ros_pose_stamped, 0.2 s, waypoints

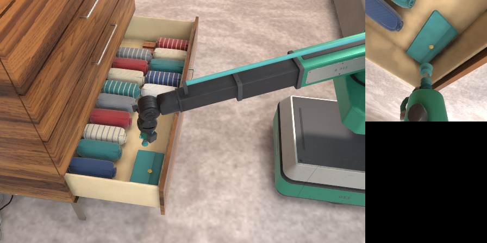R 842 306 208, 13 5 -99, -61 -78 -12, 40. Camera 611 1015 1223, 8 -63 -77, -99 -14 1
pose: {position: {x: 0.8416, y: 0.3065, z: 0.2078}, orientation: {x: -0.943, y: 0.326, z: -0.052, w: 0.044}}
gripper: {position: 0.0400}

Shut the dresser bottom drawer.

pose: {position: {x: 0.8320, y: 0.2960, z: 0.2081}, orientation: {x: -0.941, y: 0.325, z: -0.072, w: 0.062}}
